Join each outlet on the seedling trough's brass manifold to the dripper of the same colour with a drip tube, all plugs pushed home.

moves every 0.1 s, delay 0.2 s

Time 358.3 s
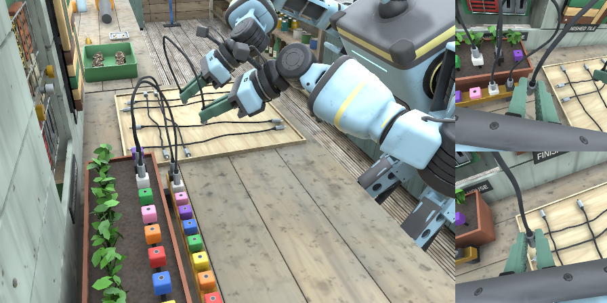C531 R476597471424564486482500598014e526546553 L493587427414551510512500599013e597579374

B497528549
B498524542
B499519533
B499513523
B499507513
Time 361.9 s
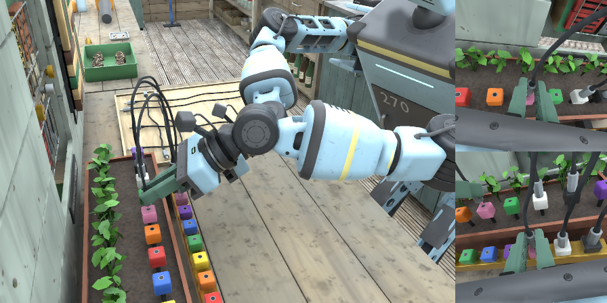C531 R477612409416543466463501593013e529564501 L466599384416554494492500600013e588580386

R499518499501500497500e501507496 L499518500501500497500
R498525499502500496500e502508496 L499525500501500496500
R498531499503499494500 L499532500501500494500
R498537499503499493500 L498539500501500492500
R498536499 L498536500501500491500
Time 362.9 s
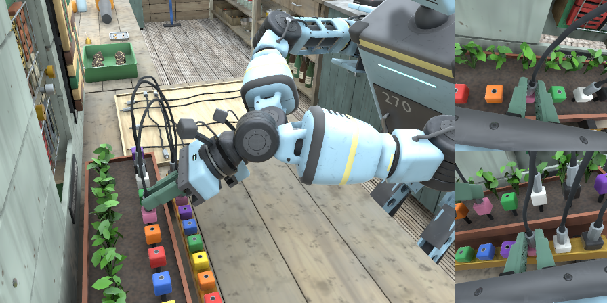C531 R477614409416543466463501593013e530566499 L466602384416553493492500600013e587583388

R499502499 L499503500501500498500
L499500501
R500497501500500500500
R503498501 L503497501
R506497503 L507496500
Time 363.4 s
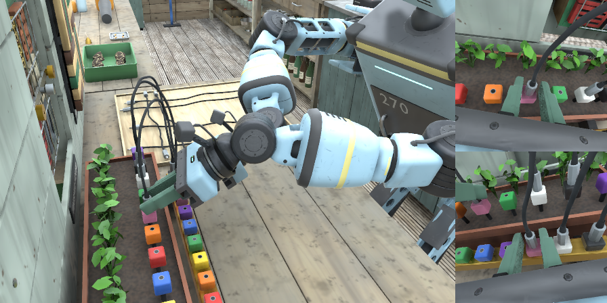C531 R477615409416543466463501593024e529565500 L466602384416554493492499600024e588582386

R512493505 L514491500
R520488508 L525486501
R525486510e500482507 L535483503
R523489509e501483507 L544486503
R518492509501500500500e500487506 L550491503e540495465
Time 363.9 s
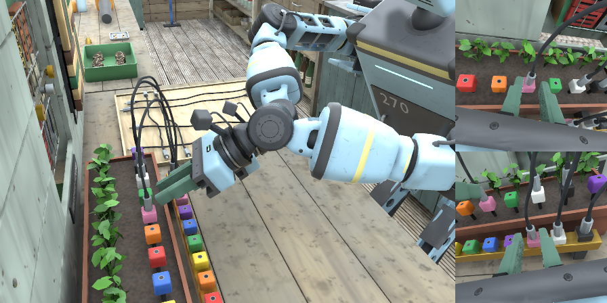C531 R485610413416543466463500593024e529559503 L476596385416554493491500600024e597581376

R513495513505499500500e499488509 L552498502498502496500
R508495519510497500506e498485513 L552502502494504492506
R502498530519494500500e497480520 L548508500489506485500
R497499541527491500500e497475527 L543514497485509477500
R493499550534487499500e494477535 L539517495482513471500
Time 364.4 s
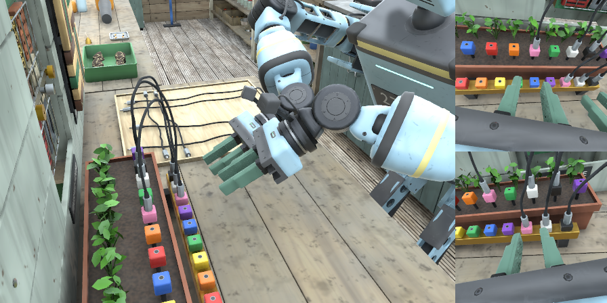C531 R492607422418548469458485590030e528550510 L503595385422562491497510599030e616576362

R491499553536485498500e491485540 L537519494482515469500
R492499544530487497500e492493533 L529515494486513473500
R495500532522490497500e492501526 L521511496490510480500
R497500516512494499500e494504514 L512506497495506489500
R499501505e497504504
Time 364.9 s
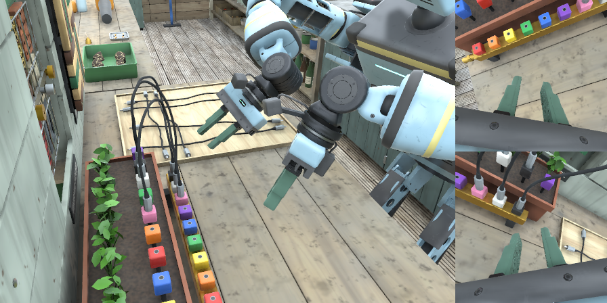C531 R488606445425563481440447560030e525543525 L520602383453587484526531592030e615569362

R500500500501500500500
hold
hold
hold
hold
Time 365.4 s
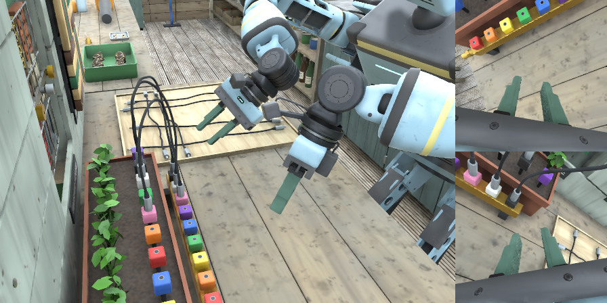C531 R488606447426565483438443554030e524544529 L522603382458589484531531590030e615568363

B500498499
B499493495
B498486491
B497479486
B496474482
B496470479
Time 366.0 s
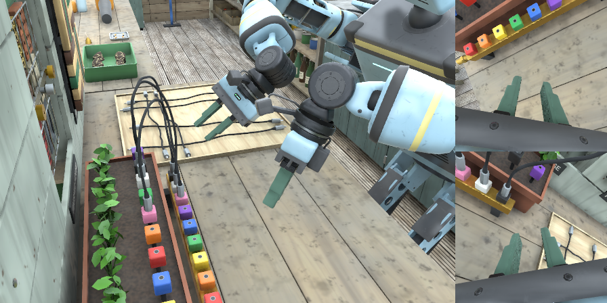C531 R486606454425565485439443555030e523544533 L518603388458589485533531589030e612568366

B496468478
B495467478
B495468479
B496472481
B497477484
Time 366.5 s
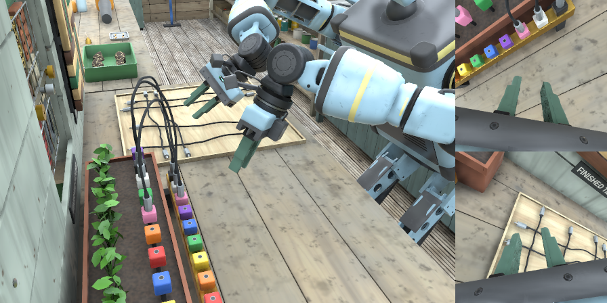C531 R476606486424565491444443561030e521544563 L503603418457589488541531586030e593568389

B498482488
B499489492
B499495496
L500500499500500500500 B500496497
B500490494
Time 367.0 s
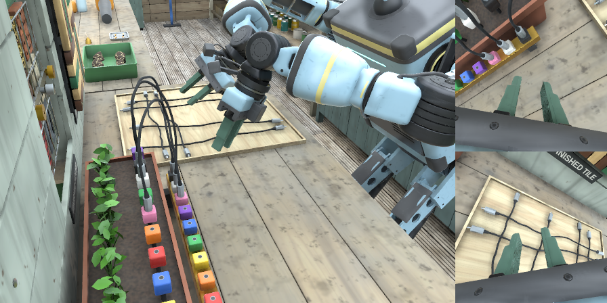C531 R473606502424565494447443563030e520544577 L496603432456589490544531584030e586568399

B501483489
B501476484
B501471481
B501468479
L501500500 B501466478
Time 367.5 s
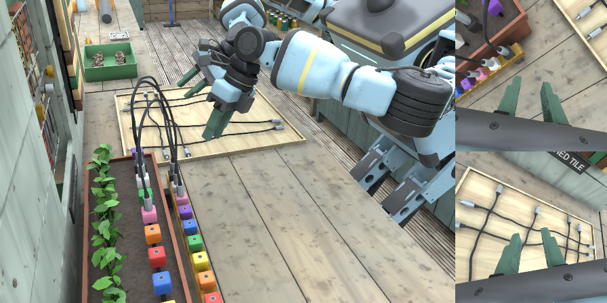C531 R469606515424565497449443565030e520544586 L490603445456589491547531582030e579567407

B501467478
L500500500 B501469480
B501472482
B501477485
B501484489
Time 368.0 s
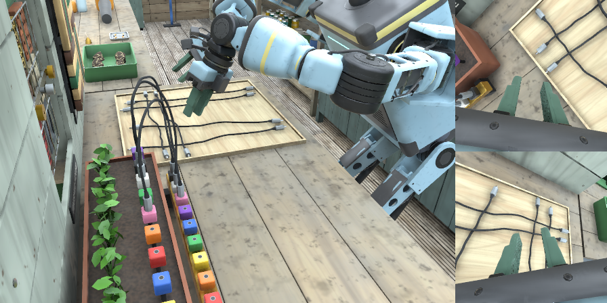C531 R462606545424565503455443569030e518544612 L478603474455589495554531578030e564568428

B500490493
hold
hold
hold
hold
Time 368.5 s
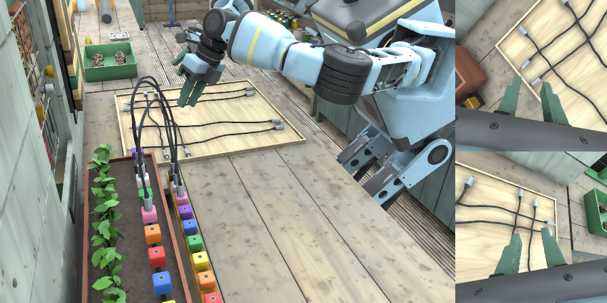C531 R461606556424565506457443570030e519544624 L474603484455589496556531577030e557568439

hold
hold
hold
R496502503507496497500 L500502499498502497500
R491504508514492493500 L500505499495504494500
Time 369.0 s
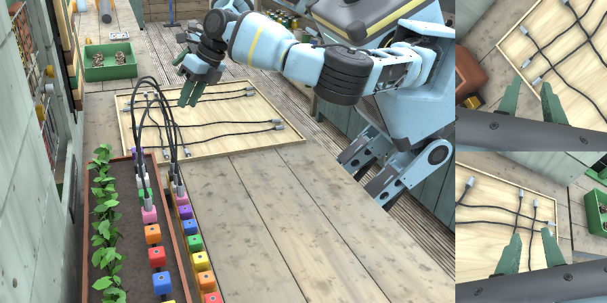C531 R461606556424565506457443570030e519544623 L474603484455589496556531577030e557568438

R486506513521487489500 L499507500492507490500
R483507516527482486500 L499508499490509487500
R481507517529479484500 L499509498490510486500
R482507517528478482500 L499510498490510486500
R482507517527478481500 L500509498491510485500
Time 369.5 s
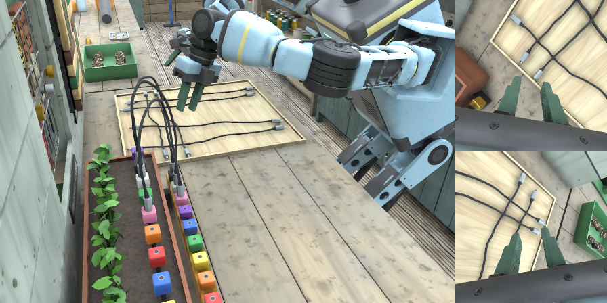C531 R453609563436575516430435528030e518545621 L474607483472595488572529563030e551566446

R482507517526477481500 L500508499491509485500
R482507517524476480500 L499508499492509485500
R482507517522476479500 L499509499493510484500
R483508517521476478500 L500510498493510484500
R484510515519477479500 L500512498494509486500
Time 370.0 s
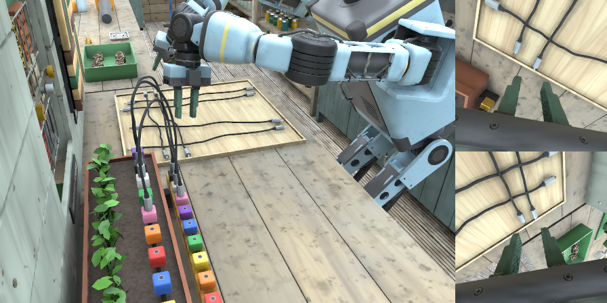C531 R443613572456585530412466468030e516552613 L473612483497597476588514545030e543566461

R487516512514482484500 L500518499496507489500
R491522508509488489500 L500524499497505492500
R495524504505493494500 L500524500
R498521502 L500521500
R500512500 L500512500500500500500
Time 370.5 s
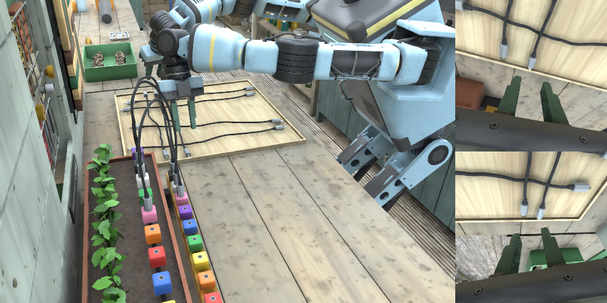C531 R437622578470587539420500440030e514564604 L473623482511594468594500533030e538571471

hold
hold
L500500500
L499502499
L499511498
L498521497
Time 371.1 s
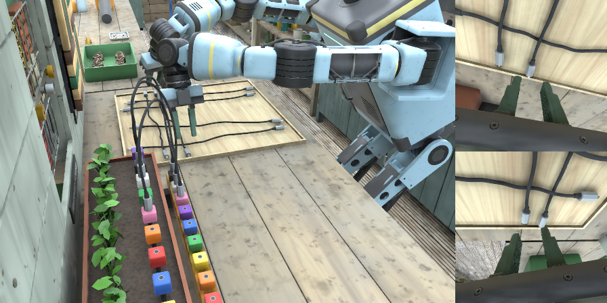C531 R437625578469587539421500439030e513566604 L473626482511594468594500533030e538573471

L498523498
L499520500
L500514500
L501510500
hold
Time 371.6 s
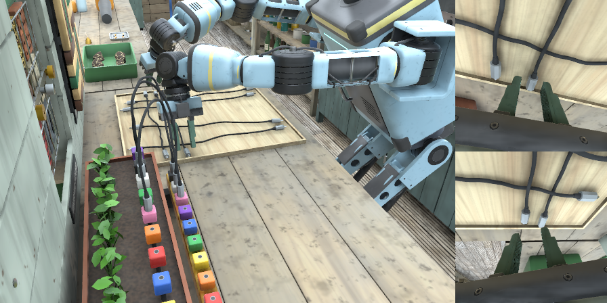C531 R437625578469587539421500439030e513566604 L473636481512594468594500533030e538579471

L500501500
hold
L500500500500500500470
hold
hold
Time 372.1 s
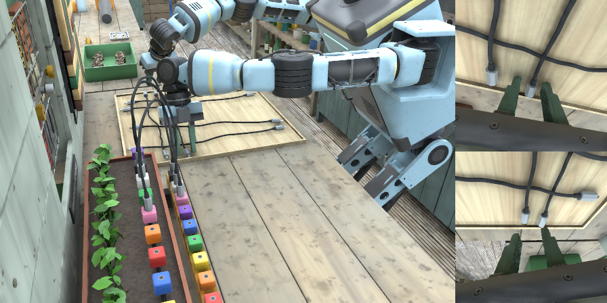C531 R437625578469587539421499439030e513566604 L473637481511594468594500534030e538579471

hold
hold
hold
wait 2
L503496501500499500500
L508491503500498500500
